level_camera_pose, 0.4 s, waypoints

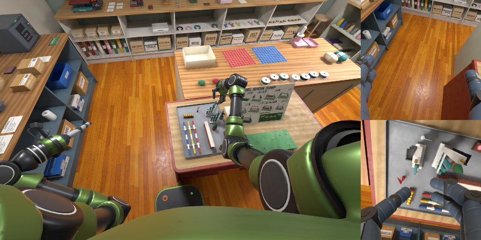R 244 726 597, -10 100 1, 43 5 -90, 28, tips 0 -23 146, 12 22 147, -12 22 147. L -455 496 251, -27 58 77, 95 0 33, 126, tips 0 75 145, 12 -74 147, -12 -74 147. Base. Camera 946, 0 86 51, 100 0 0
R561681399490600501543505410028t500500500i500500500m500500500 L386624313473558577595500533126t500500500i500500500m500500500 B500500500

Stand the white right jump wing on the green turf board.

R560684403477596484518487402029i500501500m500501500
